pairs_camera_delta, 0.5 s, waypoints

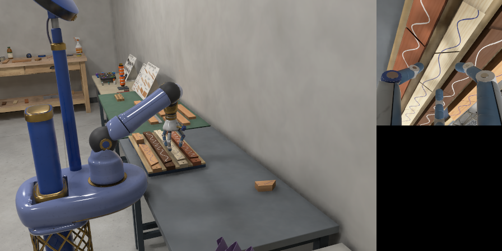R -85 106 1999, 3 95 31, -95 12 -28, 72, tips 0 -44 148, 38 23 148, -38 22 148. Base. Camera 807, -3 -95 -32

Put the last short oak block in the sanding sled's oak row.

position x=+121 y=+14 z=-107 rotation rx=+1.4 ry=+29.2 rz=+8.7 grip=+1 thumb thumb_x=+0 thumb_y=+0 thumb_z=-1 index index_x=+0 index_y=-1 index_z=-1 middle middle_x=+0 middle_y=+0 middle_z=-1
